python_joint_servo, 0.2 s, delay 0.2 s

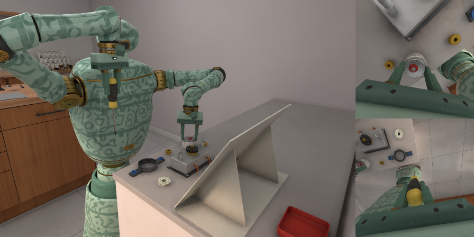R joints 151 45 -90 124 -84 122 -142, 317 -166 296, -1 0 -100, 5 -100 0, 29. L joints 113 47 -102 132 121 -97 60, 392 166 45, 0 -1 -100, -81 -58 0, 50. Torso joints 225. Base. Camera 960 -549 447, -63 70 -32, 74 67 2
right.servo_j([2.637, 0.789, -1.570, 2.164, -1.465, 2.128, -2.482])
right.gripper.move(0.029)
left.servo_j([1.966, 0.812, -1.787, 2.303, 2.107, -1.700, 1.044])
left.gripper.move(0.050)
torso.move(0.225)
base.move(0.000, 0.000, 0.000)

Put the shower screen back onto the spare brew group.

right.servo_j([2.639, 0.789, -1.570, 2.164, -1.464, 2.129, -2.482])
right.gripper.move(0.019)
left.servo_j([1.990, 0.814, -1.781, 2.303, 2.140, -1.709, 1.042])
left.gripper.move(0.042)
